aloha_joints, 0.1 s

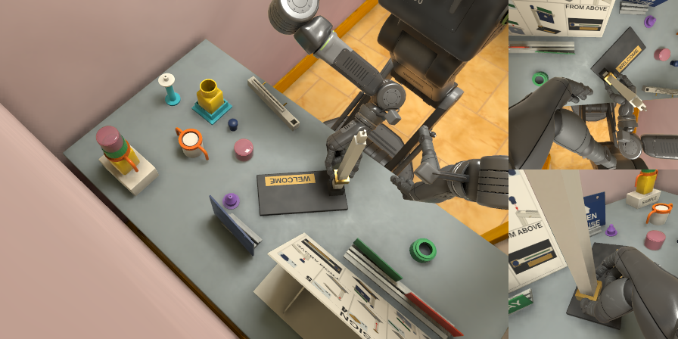R joints 83 -1 -118 103 -154 88 -3, 427 110 927, 41 52 -75, 77 -64 -2, 17, tips 15 25 124, 15 70 125, 6 45 62, -10 43 56, -22 42 51. L joints 70 46 -40 88 103 -115 88, 422 217 1166, -55 -70 -44, -45 -20 87, 96, tips 15 12 123, 21 -106 124, 4 -106 125, -13 -107 122, -28 -104 102. Torso joints 369. Base. Camera 868 266 1826, -28 -32 -90, -74 67 0
[1.221, 0.811, -0.705, 1.528, 1.796, -2.006, 1.536, 1.00, 0.015, 0.012, 0.123, 0.021, -0.106, 0.124, 0.004, -0.106, 0.125, -0.013, -0.107, 0.122, -0.028, -0.104, 0.102, 1.440, -0.025, -2.056, 1.806, -2.685, 1.536, -0.058, 0.18, 0.015, 0.025, 0.124, 0.015, 0.070, 0.125, 0.006, 0.045, 0.062, -0.010, 0.043, 0.056, -0.022, 0.042, 0.051, 0.369, 0.000, 0.000, 0.000]

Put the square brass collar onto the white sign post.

[1.217, 0.813, -0.705, 1.529, 1.795, -2.003, 1.534, 1.00, 0.015, 0.012, 0.123, 0.021, -0.106, 0.124, 0.004, -0.106, 0.125, -0.013, -0.107, 0.122, -0.028, -0.104, 0.102, 1.342, -0.022, -2.072, 1.738, -2.772, 1.516, -0.071, 0.02, 0.016, 0.037, 0.121, 0.016, 0.058, 0.122, 0.007, 0.045, 0.062, -0.010, 0.044, 0.055, -0.021, 0.042, 0.051, 0.371, 0.000, 0.000, 0.000]
